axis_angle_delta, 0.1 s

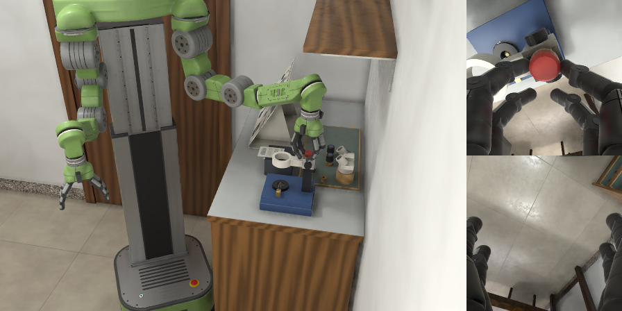R 372 -267 124, 0 0 -100, 0 100 0, 126, tips 18 -74 147, 18 74 147, -18 74 147, -18 -74 147. L 490 492 222, 0 1 -100, 81 58 1, 28, tips 18 22 147, 18 -22 148, -18 -16 146, -18 15 147. Base. Camera 1801 -172 1155, -80 24 -54, 30 95 -1

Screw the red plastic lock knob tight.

right position: 0.0 0.0 0.0; index: 0.0 0.0 0.0; middle: 0.0 0.0 0.0
left position: -0.1 -0.1 -0.1; rotation: -0.08 0.12 -0.99 0.5; gripper: 1.1; thumb: 0.0 -1.8 -0.9; index: 0.0 2.8 -1.4; middle: 0.0 2.2 -1.2; ring: 0.0 -2.2 -1.2
base: 0.0 0.0 0.0
